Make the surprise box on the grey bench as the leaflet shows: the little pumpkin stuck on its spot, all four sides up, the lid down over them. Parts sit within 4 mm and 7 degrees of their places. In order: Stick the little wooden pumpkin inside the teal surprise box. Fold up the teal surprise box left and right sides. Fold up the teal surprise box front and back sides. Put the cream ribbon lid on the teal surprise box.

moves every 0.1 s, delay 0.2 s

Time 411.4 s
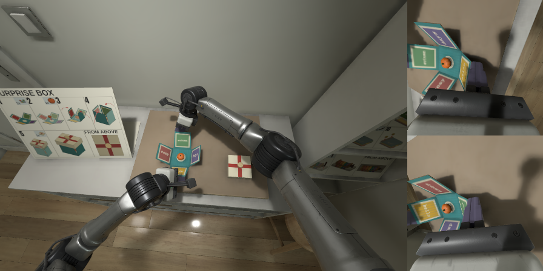C559 R474647339460587472507534594000e551605295 L479648295541581543493549413000e400647232 E496560

R498495476490500500500 L502495523510500499500
R498499477490500500500 L501499522510500500500
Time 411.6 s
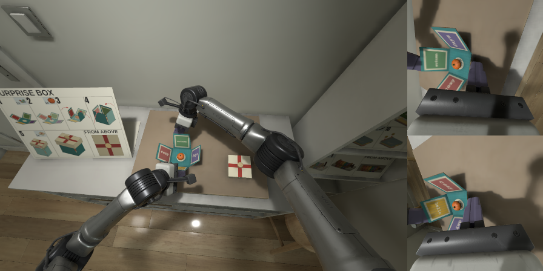C559 R474646335460585467507538592000e553606295 L480646299541578547494554416000e401647234 E496560

R498502480491500501500 L501502519509500500500
R499504483492500501500 L501504516508500499500
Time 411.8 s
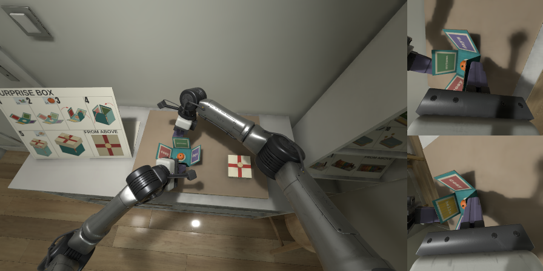C559 R473645329460582460507546588000e553608294 L480646305541573554494561421000e402646235 E496560

R500505488493500500500 L501505512506500499500
R499504491495500500500 L500505508504500500500
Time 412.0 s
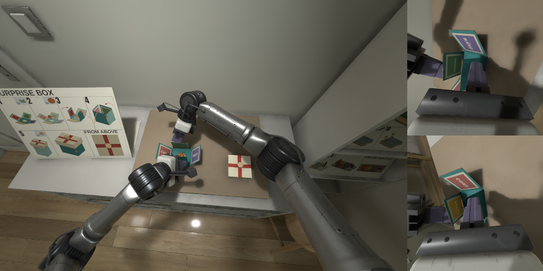C559 R473646326459580455507551586000e554610293 L481647308542570558494566425000e402647235 E496560

L500503504503500500500
R500501498
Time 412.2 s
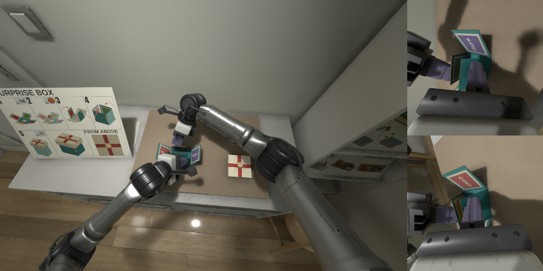C559 R473647324459578453507554584000e554611293 L481648309542568559494568427000e402647234 E496560

hold
hold
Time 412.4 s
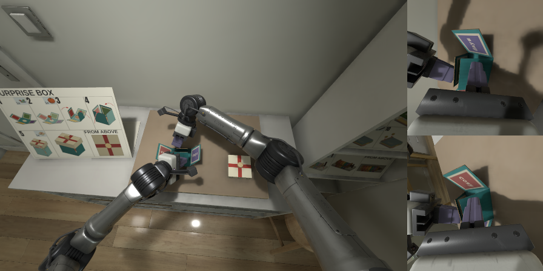C559 R473647324459578453507554584000e554611293 L481648309542568560494568427000e402647234 E496560

L500500501
R500500501 L500500500499500500500
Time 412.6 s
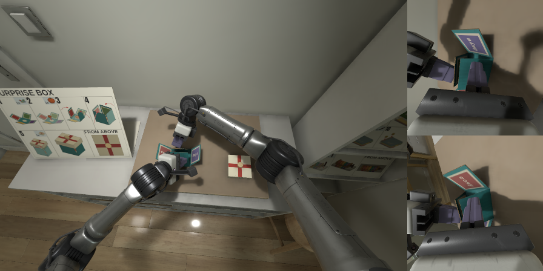C559 R473647324459578453507554584000e554611293 L481648309542568560494568427000e402647234 E496560

R500498505502500500500 L500498496497500500500
R500496510505500500500 L499495490495500500500
